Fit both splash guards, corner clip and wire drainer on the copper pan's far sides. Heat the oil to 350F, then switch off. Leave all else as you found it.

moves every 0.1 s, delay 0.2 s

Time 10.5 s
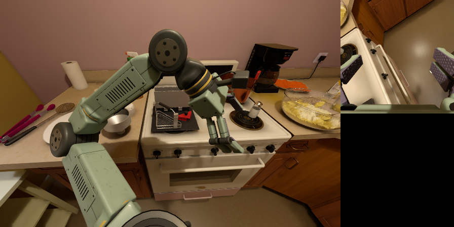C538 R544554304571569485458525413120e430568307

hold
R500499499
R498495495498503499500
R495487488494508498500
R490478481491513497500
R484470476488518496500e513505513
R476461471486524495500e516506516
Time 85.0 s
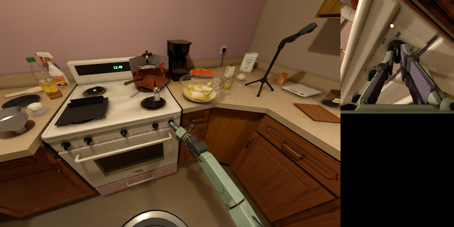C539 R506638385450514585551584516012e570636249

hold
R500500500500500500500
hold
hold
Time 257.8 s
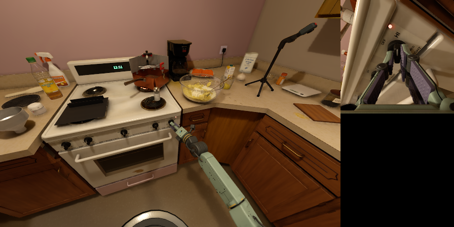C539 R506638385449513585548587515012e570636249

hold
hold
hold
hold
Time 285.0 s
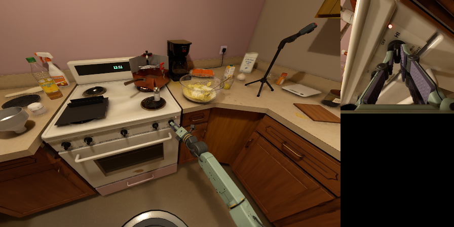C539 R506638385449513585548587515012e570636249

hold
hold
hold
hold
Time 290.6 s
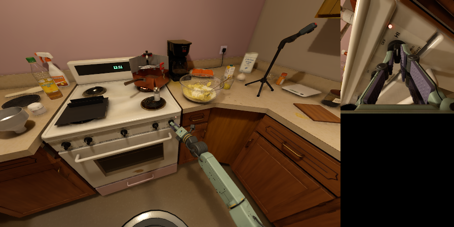C539 R506638385449513585548587515012e570636249

hold
hold
hold
hold
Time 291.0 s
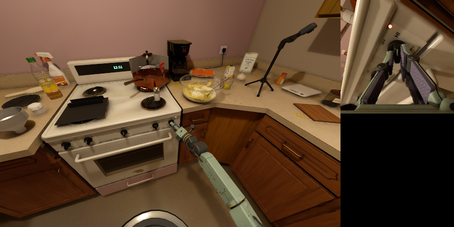C539 R506638385449513585548587515012e570636249

hold
hold
hold
hold
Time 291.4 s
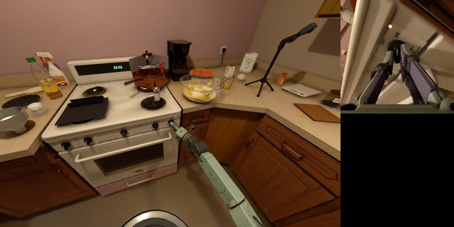C539 R506638385449513585548587515012e570636249

hold
hold
hold
hold
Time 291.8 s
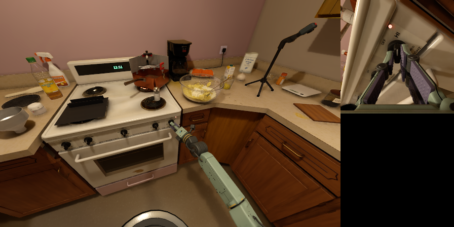C539 R506638385449513585548587515012e570636249

hold
hold
hold
hold
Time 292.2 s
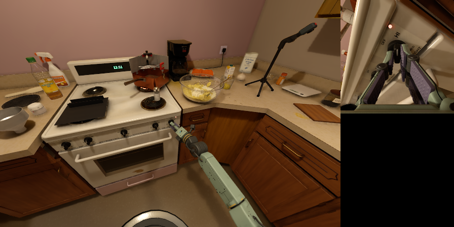C539 R506638385449513585548587515012e570636249

hold
hold
hold
hold
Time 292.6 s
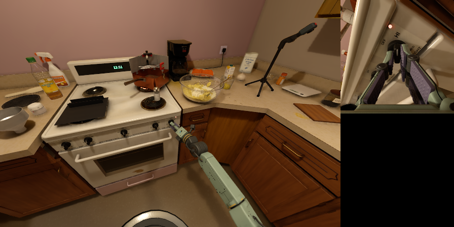C539 R506638385449513585548587515012e570636249

hold
hold
hold
hold
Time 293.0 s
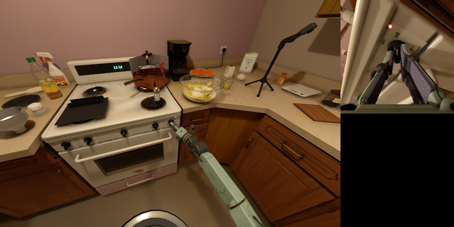C539 R506638385449513585548587515012e570636249

hold
hold
hold
hold
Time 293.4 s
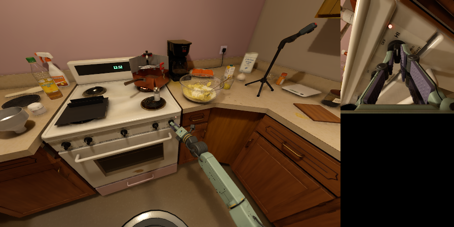C539 R506638385449513585548587515012e570636249

hold
hold
hold
hold
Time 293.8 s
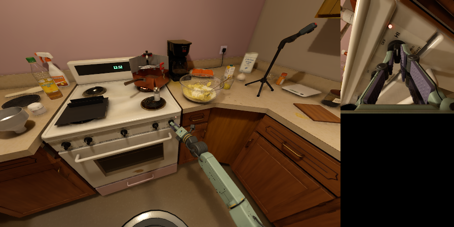C539 R506638385449513585548587515012e570636249

hold
hold
hold
hold
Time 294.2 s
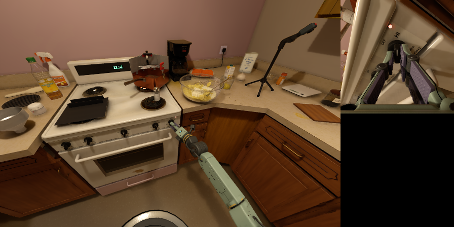C539 R506638385449513585548587515012e570636249

hold
hold
hold
hold
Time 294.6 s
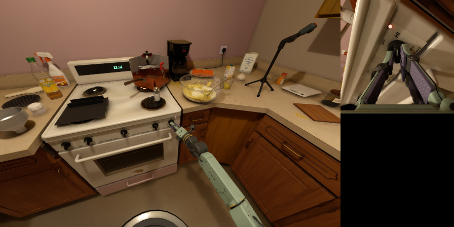C539 R506638385449513585548587515012e570636249

hold
hold
hold
hold
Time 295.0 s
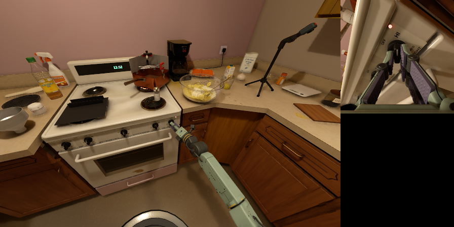C539 R506638385449513585548587515012e570636249

hold
hold
hold
hold
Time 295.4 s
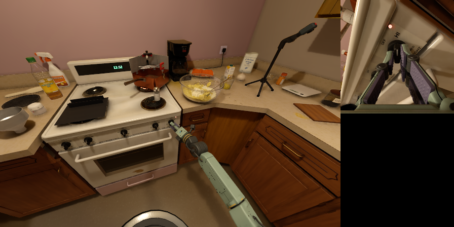C539 R506638385449513585548587515012e570636249

hold
hold
hold
hold
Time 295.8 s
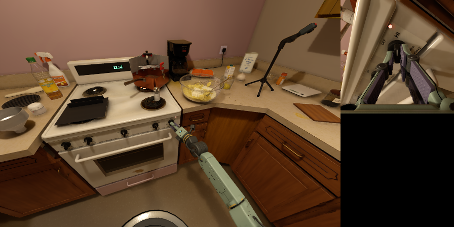C539 R506638385449513585548587515012e570636249

hold
hold
hold
hold
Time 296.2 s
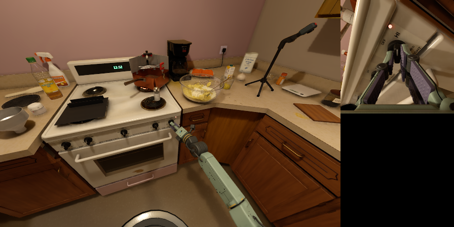C539 R506638385449513585548587515012e570636249

hold
hold
hold
hold
